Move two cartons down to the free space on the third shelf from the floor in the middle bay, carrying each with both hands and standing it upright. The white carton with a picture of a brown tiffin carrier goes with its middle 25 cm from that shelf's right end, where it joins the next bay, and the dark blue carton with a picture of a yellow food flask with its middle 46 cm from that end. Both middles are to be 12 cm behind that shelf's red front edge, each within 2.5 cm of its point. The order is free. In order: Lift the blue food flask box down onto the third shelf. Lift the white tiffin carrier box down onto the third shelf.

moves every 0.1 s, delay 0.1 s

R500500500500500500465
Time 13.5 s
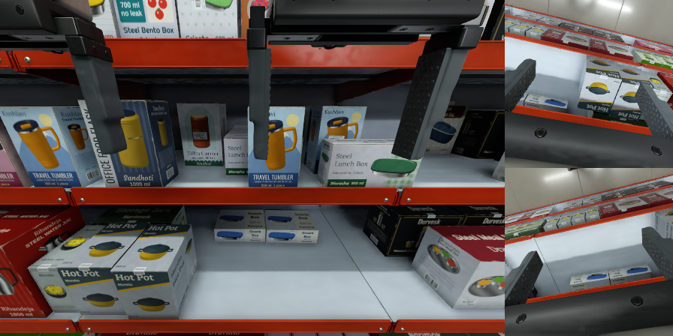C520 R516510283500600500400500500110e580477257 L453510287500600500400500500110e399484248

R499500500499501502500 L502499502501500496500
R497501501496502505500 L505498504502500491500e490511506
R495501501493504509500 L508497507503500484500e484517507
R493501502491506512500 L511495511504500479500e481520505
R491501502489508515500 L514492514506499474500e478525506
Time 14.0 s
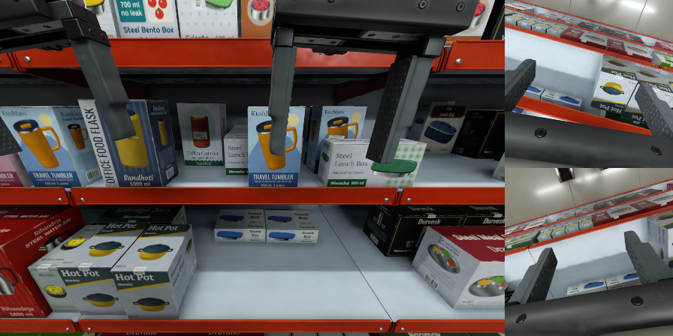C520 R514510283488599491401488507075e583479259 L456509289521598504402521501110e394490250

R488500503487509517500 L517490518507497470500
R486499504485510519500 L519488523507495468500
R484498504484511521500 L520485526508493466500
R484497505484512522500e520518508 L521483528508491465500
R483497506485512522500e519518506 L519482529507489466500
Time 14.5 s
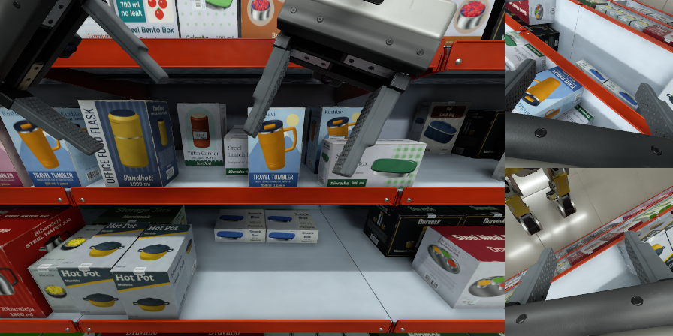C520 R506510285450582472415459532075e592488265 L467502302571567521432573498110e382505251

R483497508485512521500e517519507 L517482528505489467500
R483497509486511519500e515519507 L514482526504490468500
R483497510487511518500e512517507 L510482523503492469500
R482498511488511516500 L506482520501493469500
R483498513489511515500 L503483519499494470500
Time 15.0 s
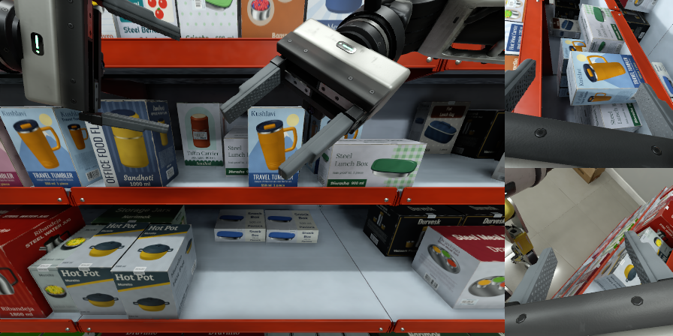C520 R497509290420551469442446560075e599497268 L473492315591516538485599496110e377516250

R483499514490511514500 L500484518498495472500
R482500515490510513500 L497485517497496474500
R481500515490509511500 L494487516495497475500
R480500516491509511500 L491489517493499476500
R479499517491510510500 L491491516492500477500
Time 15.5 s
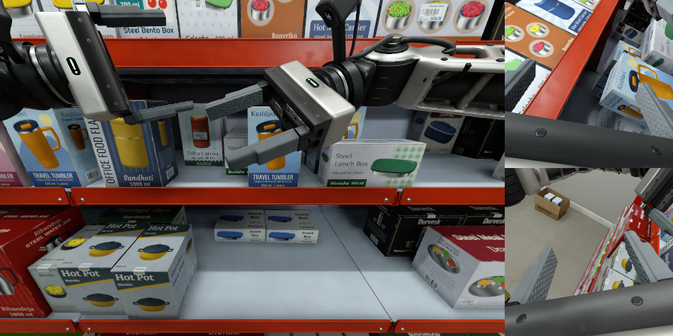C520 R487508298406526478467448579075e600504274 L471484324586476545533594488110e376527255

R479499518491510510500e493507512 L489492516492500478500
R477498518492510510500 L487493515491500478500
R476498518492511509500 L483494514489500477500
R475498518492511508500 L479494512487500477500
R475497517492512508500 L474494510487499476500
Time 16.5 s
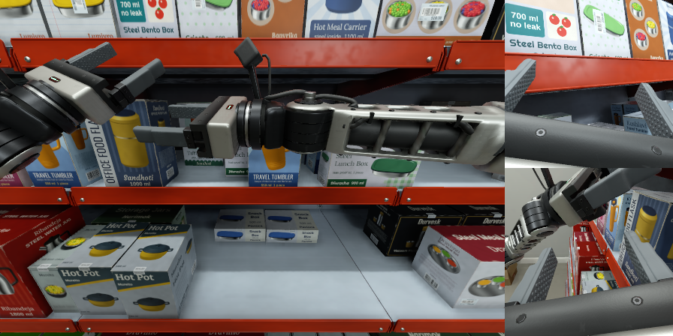C520 R460506318402497522522472594075e584511289 L444481335541444572591518462110e379558260

R475498517492518502500 L460512505479492477500e498506493
R474499517491519502500 L460516508477491480500e495497492
R475500517491519501500e462485502 L462519511476491484500
R476499516491518500500e460481498 L464518512476492488500
R477499515491516499500e460480494 L466517513476496491500
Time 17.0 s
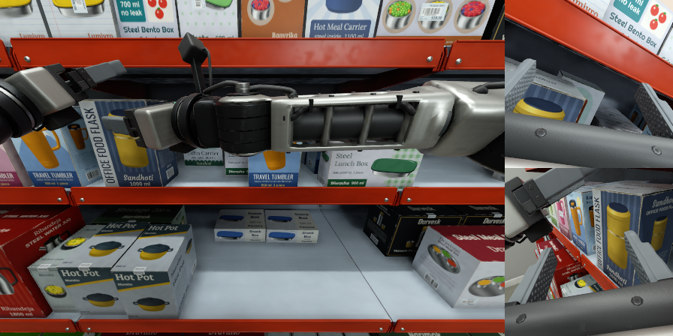C520 R446505327415501553553488584075e565503291 L424489340512472595594472480110e376554255

R478499513491514499500 L468516512478500493500
R480499510492512499500 L471515510483503494500
R483498507493510500500 L474513509487506494500
R486498506495507500500 L476511507490507494500
R490498504496505500500 L480509505494507495500
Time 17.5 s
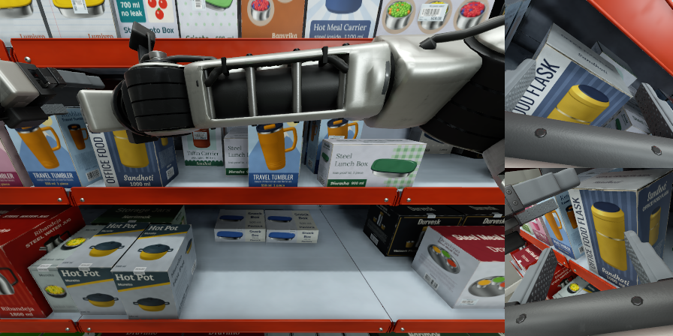C520 R436504332428511569569498573075e548496287 L408497346517500599589456485110e372547247

R494498502497503500500 L487506503497505497500
R498499501
hold
hold
R500500502 L500501502
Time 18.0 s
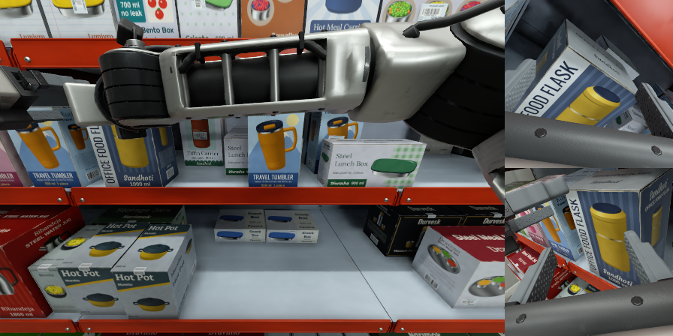C520 R435504333430512570571500571075e545495286 L405499346521502598587453482110e371546244

R501501512 L501502512
R502502524 L503502524
R500502532 L504502532
R497501534 L503501535
R496500535 L502500535
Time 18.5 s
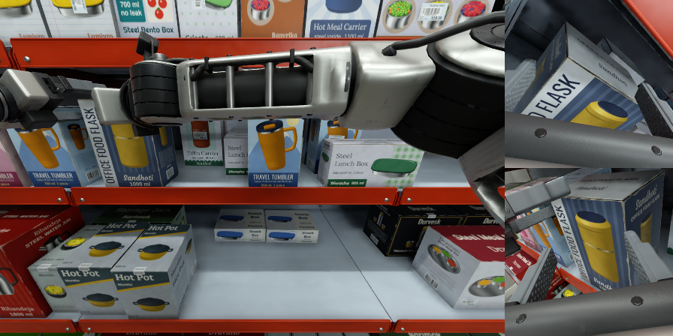C520 R434505345430512570571500571075e543499288 L406499359521502598587453482110e377550259

R496500535 L502501534
R497500528 L502502528
R496499519 L502502519
R494499510 L504502510
R492500504 L506502504
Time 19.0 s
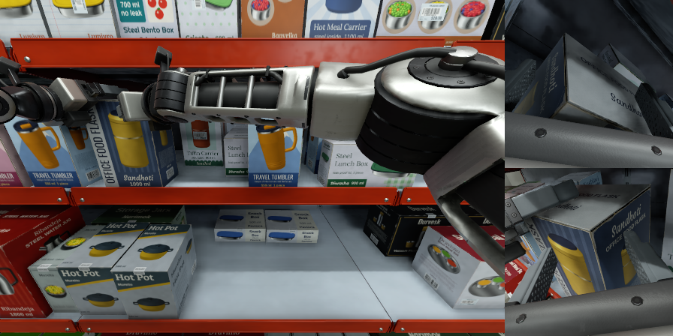C520 R432504358430512570571500571075e536503288 L408500372521502598587454482110e383551269

R492500500 L508502500
R493500500 L511501499
R491500499 L515501500
R489501497 L519501499
R488500495 L519500499
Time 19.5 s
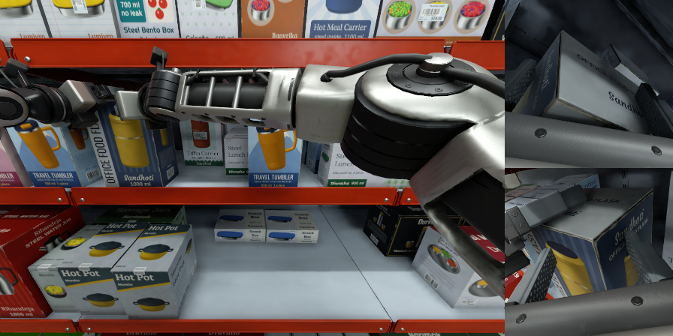C520 R431504360432512573573501568077e532503288 L409501372517502598588456485110e384551270

R488499493 L518498499
R487497491 L517494498
R487494489501494499500 L517490496
R488492488 L517487495
R488492488 L517486495
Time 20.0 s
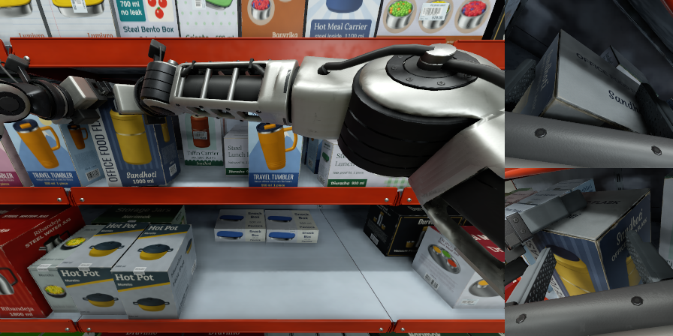C520 R431500360434512574575501566078e531502286 L410498372517503599588454486110e384550272

R488493488 L517488495501505499500
R488495487 L516490494
L516492495
hold
R487503491
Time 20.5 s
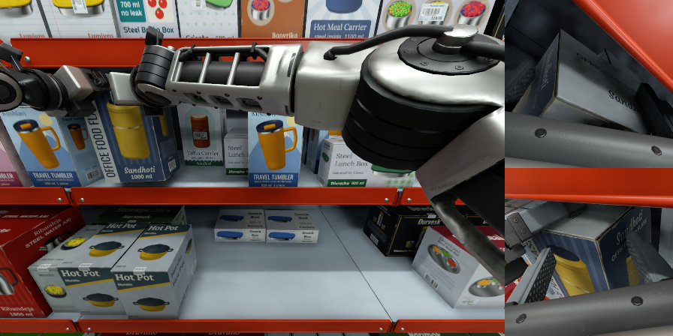C520 R431497359434512574575501566078e531500285 L411495371517503599587453487110e385548272

hold
hold
R491502484 L520495490502506500500
R496501477501492499500 L524494483502508500500
R501498469 L529492474502510500500
R504498464500491499500e524486496 L532491467502511500500
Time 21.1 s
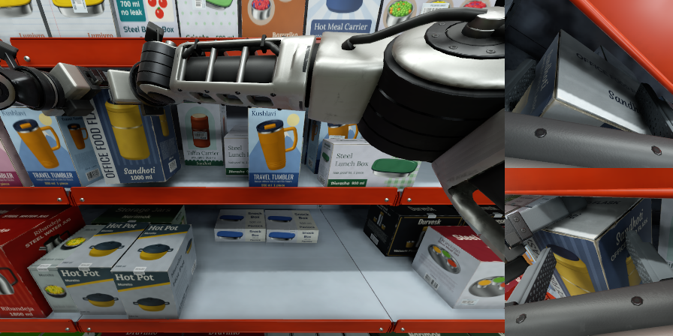C520 R435496353434512574574500567077e538497285 L414494366520502598587453483110e383548270

R508497459 L534491460501512500500
R511496455500491499500 L537490454501513500500
R513497452500491499500 L539491450500514500500
R515499452500491499500 L540493449500514500500
R515504455500491499500 L540497453499514501500
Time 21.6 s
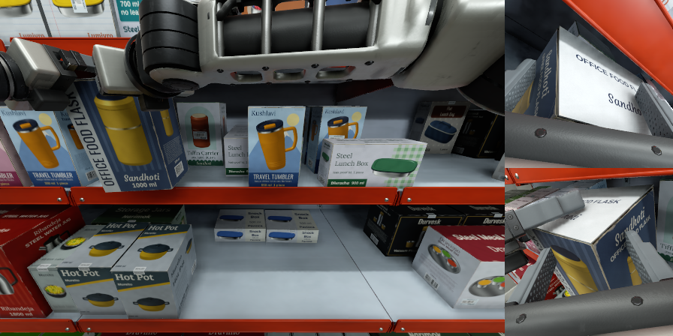C520 R447494332430512571571500570077e556488280 L425492344532504595584453474110e377547261

R515508461500491499500 L540502459499513501500
R516515469499491499500 L540508466498513500500
R517520475 L540514472498513500500
R517527481499492499500 L541520478498513500500
R517532487 L540526484498512500500
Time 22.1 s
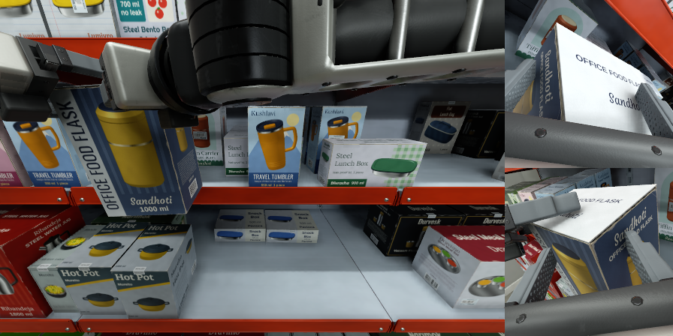C520 R461501317427512568568501573077e573490279 L439499330542512590582454468110e375546255

R517538492499493498500 L541531489498513500500e502514501
R517541496499493498500 L540535492498513500500e503517502
R516545499499493498500 L539538494498513499500
R516548502499493498500 L538542496498513499500
R514550502 L536544498497513499500
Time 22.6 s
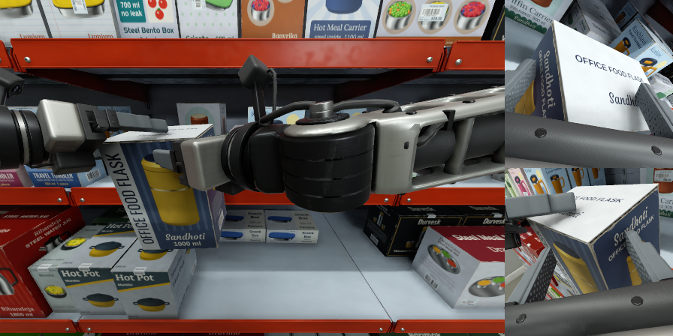C520 R475523316426514566567500574077e587504284 L453521329552519583580455461110e375553254

R512551503 L534545499497513499500
R510552503498494498500 L532546499498513499500
R508552503 L530546498498512499500
R506550501499494498500 L528544496498510498500
R504549499499495498500 L526543495498509498500
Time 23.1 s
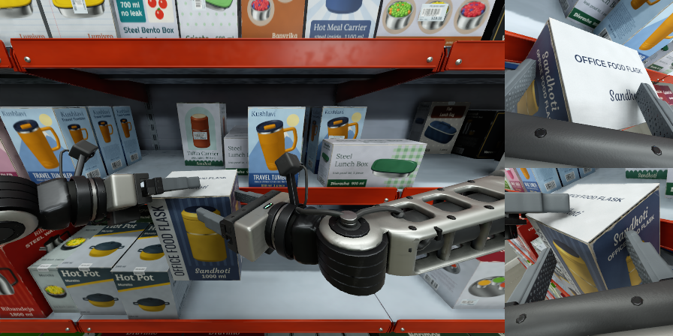C520 R486549319427516566567500574077e597526287 L463547331560528575577455455110e377563252

R500547497 L523540494
R498544496498495499500 L521538494500506497500e508525494
R496539497 L520534494500504496500
R495535498499495499500 L518530496500502496500
R494530501 L518526499501501496500
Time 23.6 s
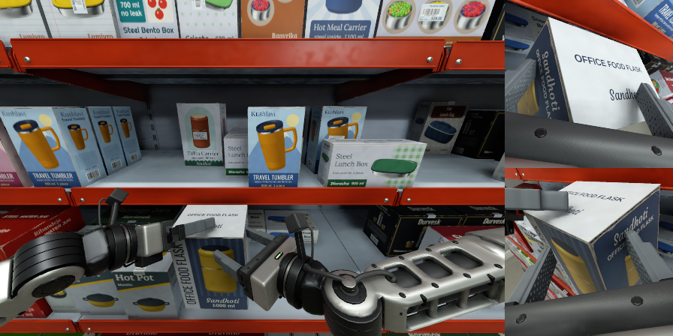C520 R490572319428519567568500573077e600544287 L468569331559531574578456456110e381574249

R494526505e498514500 L518522504501500496500
R494521511 L519517510501498495500
R494516516501495500500 L520513516501496495500
R494513521 L520510520501494495500
R493510523 L519507524502493496500
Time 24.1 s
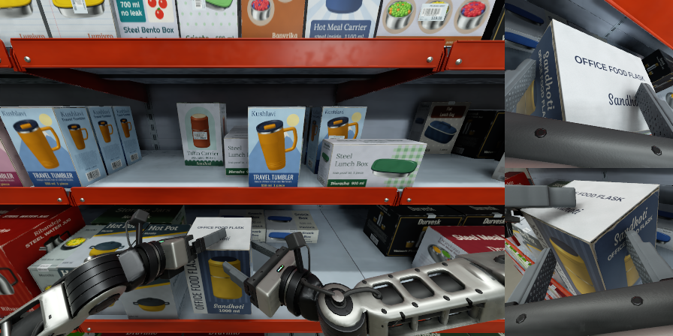C520 R493583328429519568569500572077e600551285 L471580340548530583584456468110e393589252

R492508523500495501500 L519506526502493496500e538526516
R491507523 L519505527501493496500e539522516
R490506521 L518504525501494495500e536517515
R490506518500494500500 L517503522501495495500e532512513
R489505514500495500500 L517502516501496496500
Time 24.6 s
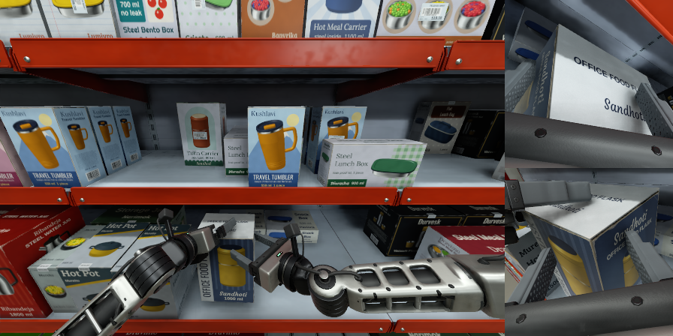C520 R495589341430519569570501571077e599555285 L474586356530529591588456485110e411599259

R489503510 L516500511501498496500
R487505504 L515502505
R487507500 L514504500
R486508497500494500500 L513504496501504496500
R487506496 L514503495
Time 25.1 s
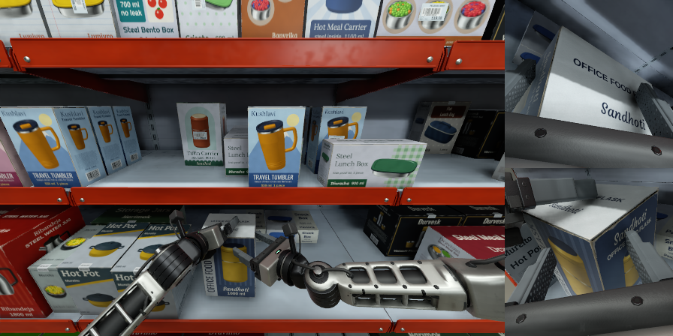C520 R495593345431519570571500571077e597558286 L474590361525529592589456489110e416601260

R487505496 L514503495
R486505496 L514504496
R486505497 L514505497
hold
L513504497
